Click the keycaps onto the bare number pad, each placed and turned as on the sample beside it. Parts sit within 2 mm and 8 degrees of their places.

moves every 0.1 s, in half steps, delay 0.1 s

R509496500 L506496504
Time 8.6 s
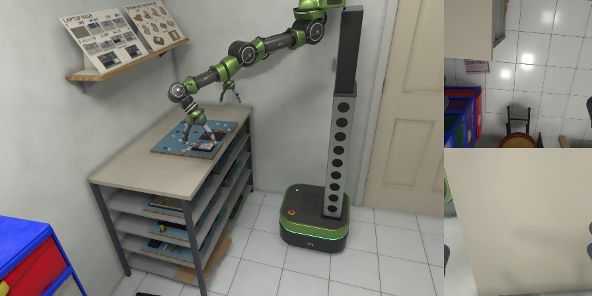C529 R496691766500600500407500536126t500425646i512574647m488574647e558604752 L459649535501600500593499464126t500575645i512426647m488426647e516568581

hold
hold
hold
hold
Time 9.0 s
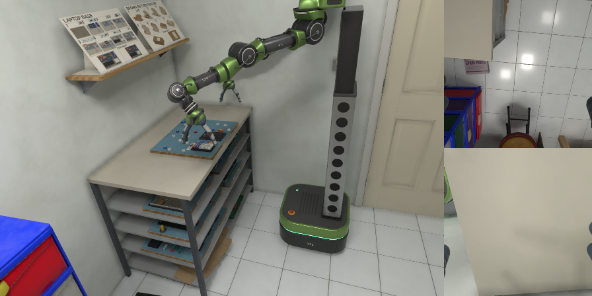C529 R496691767500600500407500536126t500425646i512574647m488574647e558604751 L459649535501600500593499464126t500575645i512426647m488426647e516569581

hold
R506496499
hold
R506496499
Rt500501500i500499500m500499500
R501498502501496506500t500509500i500491500m500491500
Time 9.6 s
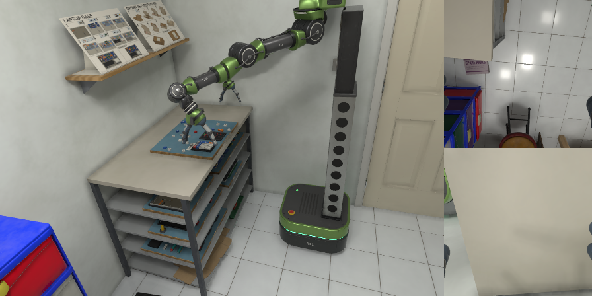C529 R496691766501600500407500536126t500425646i512574647m488574647e557603752 L459649535501600500593499464126t500575645i512426647m488426647e516569581

R488502503501490515500t500512500i500488500m500488500
R470506506502480530500t500511500i500489500m500489500 L509496505
R449504509504470545500t500510499i500490499m500490499
R438498510508458558500t500511500i500489500m500489500
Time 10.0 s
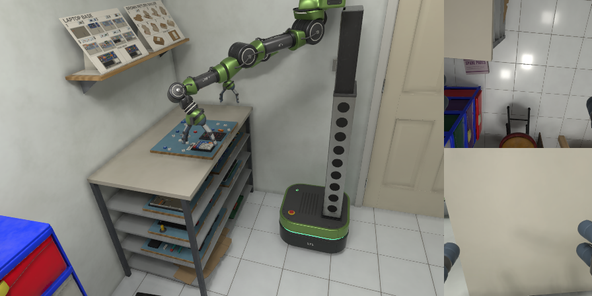C529 R493691767494600500405494532109t500436646i512562647m488562647e560608751 L459649535501600500593499464126t500575645i512426647m488426647e516569581

R436484509513448567500t500511500i500489500m500489500
R451468504519440571500t500512500i500488500m500488500
R470452499525436570500t500511497i500489496m500489496
R508442489532432565500t500511493i500489492m500489492
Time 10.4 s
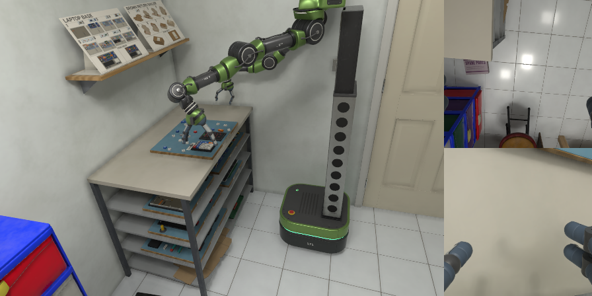C529 R482690768462592500408462506083t500449646i512549647m488549647e571623747 L459649535501600500593499464126t500575645i512426647m488426647e516569581

R547438482537428558500t500512486i500487485m500487485
R591448473541430542500t500512486i500488487m500488487
R629466468541434529500t500511491i500489492m500489492
R652486466537442513500t500511496i500490497m500490497
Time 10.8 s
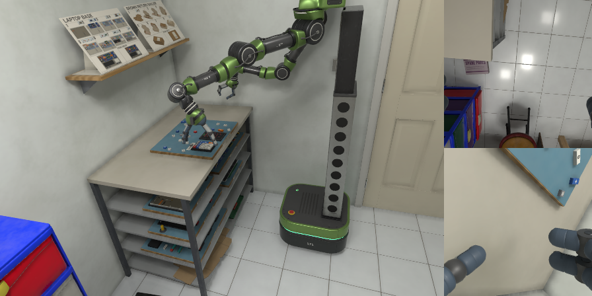C529 R485681766435576495430438465051t500465634i512532634m488532634e592641741 L459649535501600501593499464126t500575645i512426647m488426647e516569581

R663502465532450502500t500510499i500494499m500494499
R667512467528456493500t500506499i500494499m500494499
R668516469523460489500t500504498i500497499m500497499
R667516472521464483500t500509495i500492497m500492497
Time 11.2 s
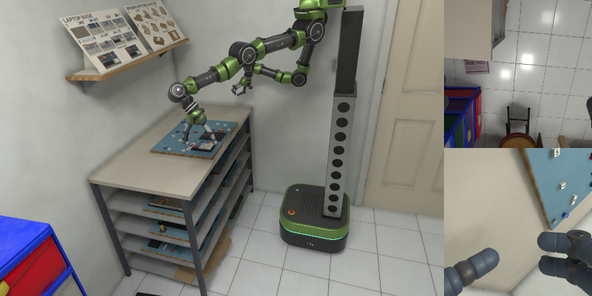C529 R513680759435575489449446433029t500477630i512523630m488523630e624652733 L460649535501600501593499464126t500575645i512426647m488426647e516569581

R666512475520466481500t500504498i500498499m500498499
R667506476519468480500t500508497i500495498m500495498
R667502476518470478500t500496503i500502502m500502502
R667494478517470476500
